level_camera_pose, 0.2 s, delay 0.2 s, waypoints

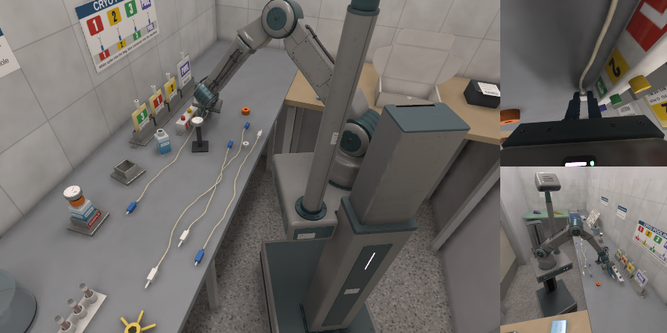R -155 683 1076, -9 69 71, -97 -23 10, 13. Base. Camera 711, 2 69 73, 100 -3 0
R461671519491569571403477510013 B500500500

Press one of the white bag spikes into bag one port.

R464661516498577564406477524000 B501500500
